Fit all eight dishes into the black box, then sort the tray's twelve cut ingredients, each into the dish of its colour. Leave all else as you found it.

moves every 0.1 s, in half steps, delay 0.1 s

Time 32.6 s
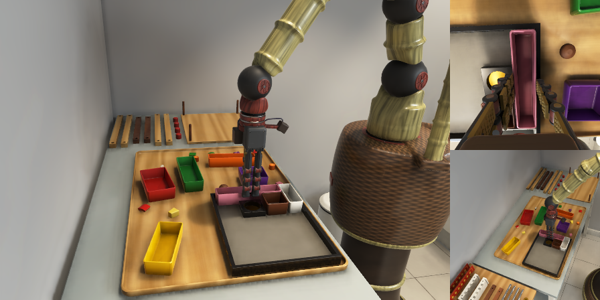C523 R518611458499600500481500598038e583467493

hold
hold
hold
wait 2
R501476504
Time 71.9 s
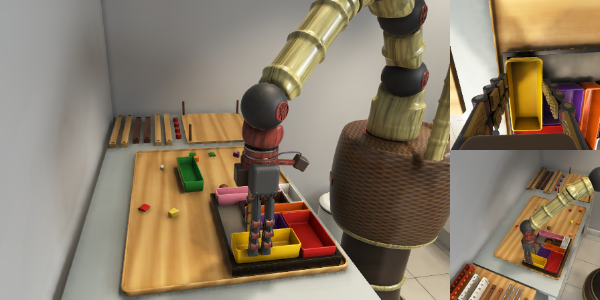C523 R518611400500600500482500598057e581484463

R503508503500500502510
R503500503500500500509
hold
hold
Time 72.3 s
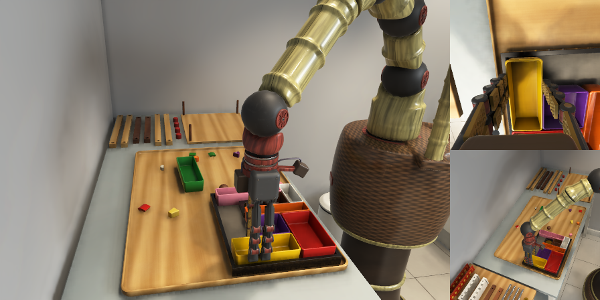C523 R518612400500600500482500598057e580485462

hold
hold
hold
hold
R501476504
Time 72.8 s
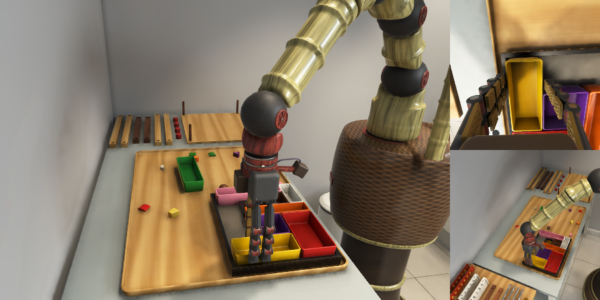C523 R518612400500600500482500598066e580485462

R497456512500502502506
R485448540500510502500
R473458574500522500500
R457470605500538498500
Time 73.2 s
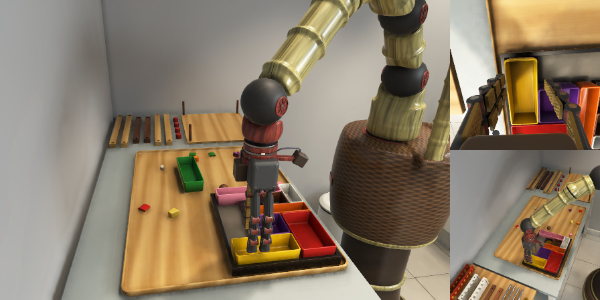C523 R517606403499600500484500599066e582480466

R448480619500550500500
R446488627500556500500
R446490627500558500500
R446492629502560500500
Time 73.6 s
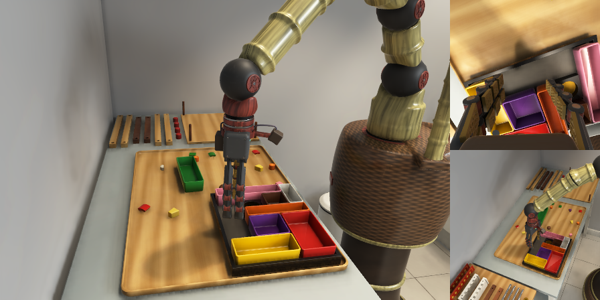C523 R506602426499600499517501599072e578475478

R446496629502562500500
R446498629502562500500
R446498629502560500500
R446500627502558500500
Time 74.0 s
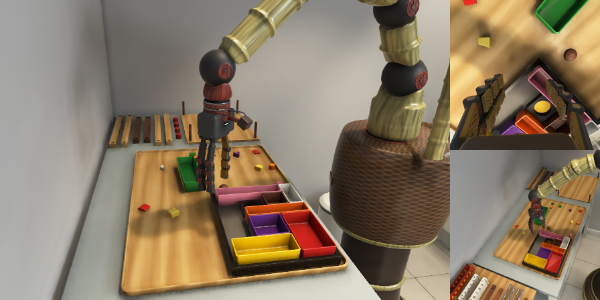C523 R494602453500600499557501582072e573473491

R446502627502558500500
R446504627502556500500
R446506627502554500500
R450508620502546500500
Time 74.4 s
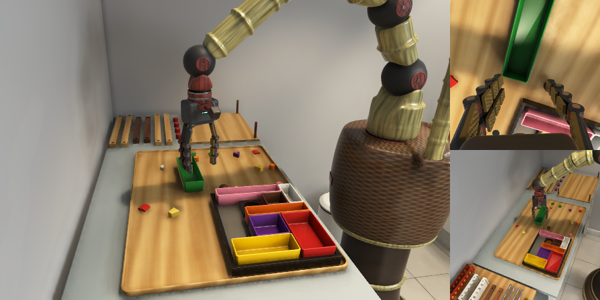C523 R481603482500600499588500547072e565475506

R457508609502538500500
R467504581502524502500
R478502552502510502500
R490500524502502502500
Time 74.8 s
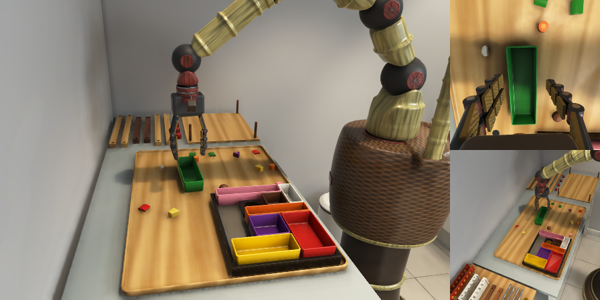C523 R473605501500600499597500526072e561478513

hold
hold
hold
R502514498
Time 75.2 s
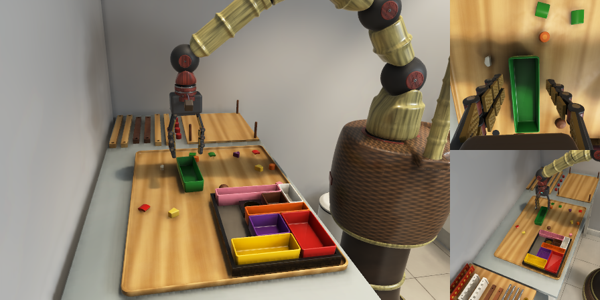C523 R472605504499600500597501525072e560479515

R503530497
R505538497
R502530498
R504520501
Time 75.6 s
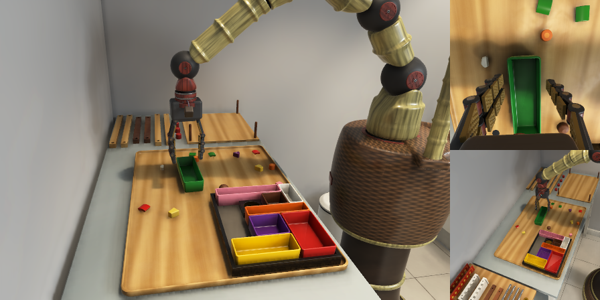C523 R472612504500600500597500525072e558482514

R504510501
hold
R503498503
R503496503500500500480
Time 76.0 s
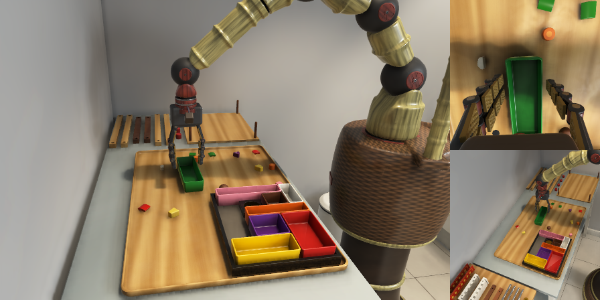C523 R472614503499600500597501525072e557483514

hold
R502496500
hold
hold
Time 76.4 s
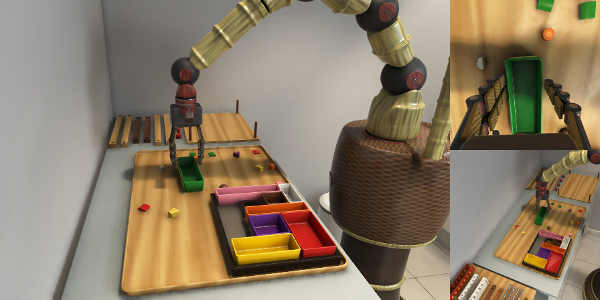C523 R472614503500600500597500525060e557483514

hold
hold
hold
R502496502500500500493
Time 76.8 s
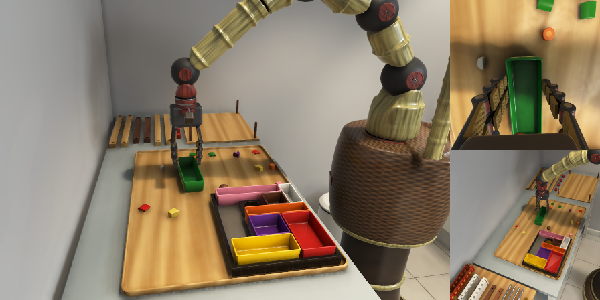C523 R472614503500600500597500525057e557483514

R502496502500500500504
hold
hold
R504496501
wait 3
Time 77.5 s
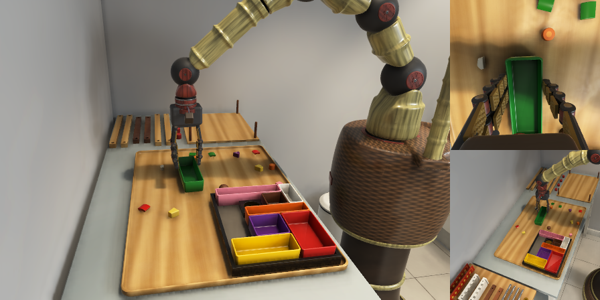C523 R472614503500600500597500525057e557483514

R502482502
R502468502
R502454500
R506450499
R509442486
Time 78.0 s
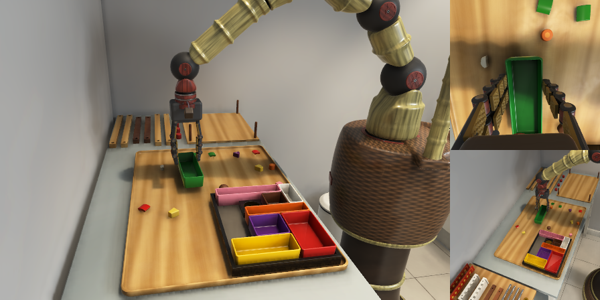C523 R472608503500600500597500525057e560479514

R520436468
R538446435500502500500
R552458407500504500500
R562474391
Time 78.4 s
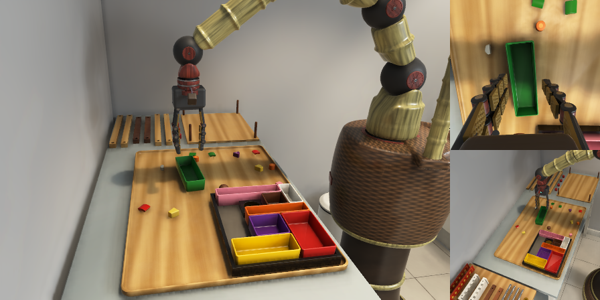C523 R477598494499600500597501524054e567472509

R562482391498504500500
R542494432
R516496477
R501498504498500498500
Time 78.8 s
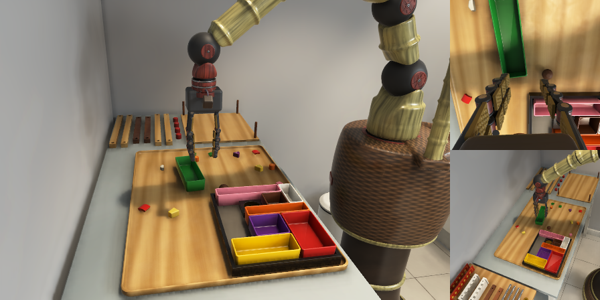C523 R487595476499600500598501522051e573469502

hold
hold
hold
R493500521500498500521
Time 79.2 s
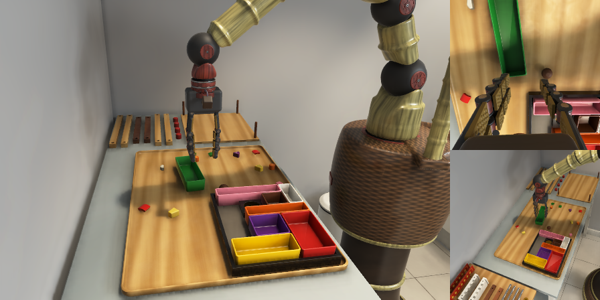C523 R487595476500600500598500522051e572469502

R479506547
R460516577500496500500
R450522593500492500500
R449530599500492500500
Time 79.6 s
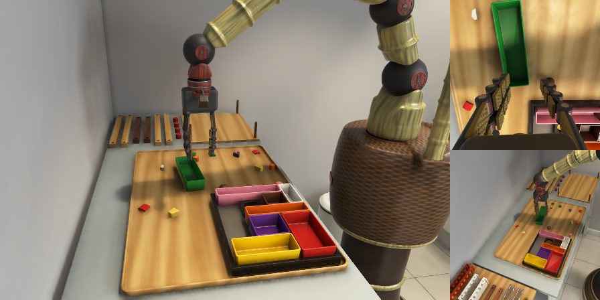C523 R482597484500600500597500524053e569471506

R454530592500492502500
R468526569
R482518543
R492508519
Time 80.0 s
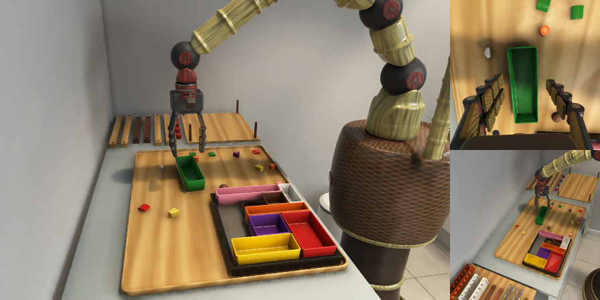C523 R472604502500600499596500529072e561478514

hold
hold
hold
R504514501500498500500
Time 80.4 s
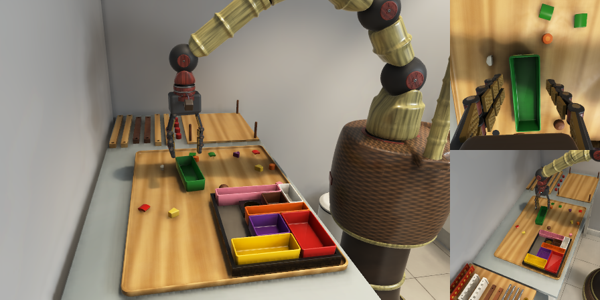C523 R471605504500600500596500529072e560479515

R504532501
R504540501
R502530500
R504520501
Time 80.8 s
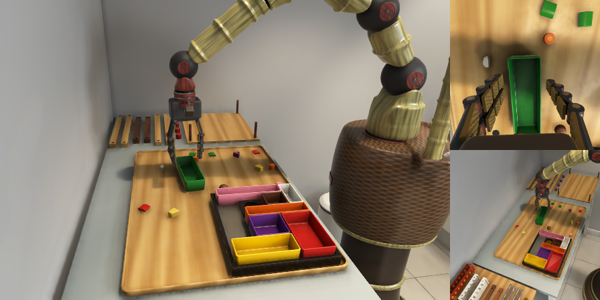C523 R471611504500600500596500530072e558482514

R503510503
hold
hold
R502496500500500500480
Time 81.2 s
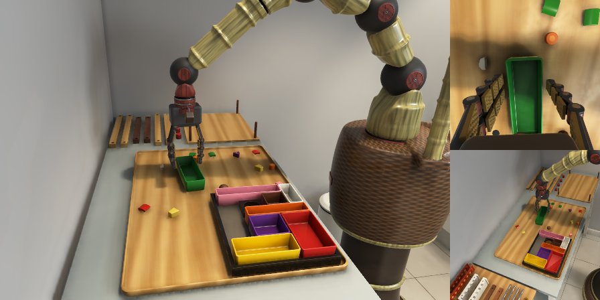C523 R471614505500600500596500530072e557484514

hold
hold
hold
hold
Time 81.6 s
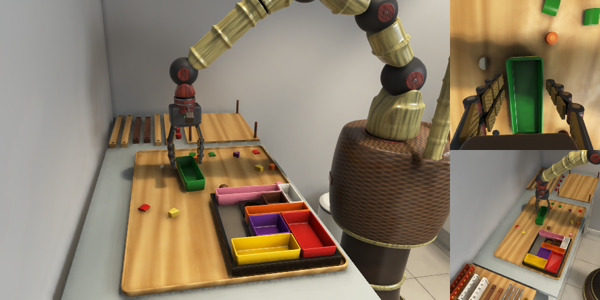C523 R471614504500600500596500530070e557484514

hold
hold
hold
hold
